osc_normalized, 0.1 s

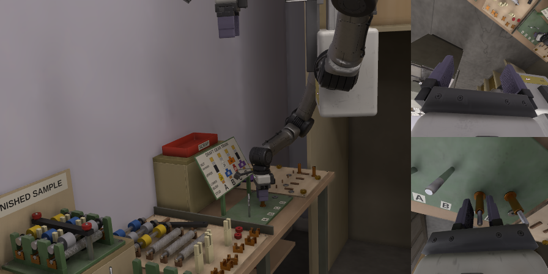R 307 -157 46, 0 0 -100, 26 -96 0, 28. L 327 461 729, 0 0 -100, 0 -100 0, 94. Base. Camera 173 1678 756, 18 -95 -23, -98 -17 -7

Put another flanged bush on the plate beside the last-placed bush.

[0.000, 0.001, 0.074, 0.000, 0.000, 0.000, 0.39, 0.000, 0.000, 0.000, 0.000, 0.000, 0.000, -1.00, 0.000, 0.000, 0.000]
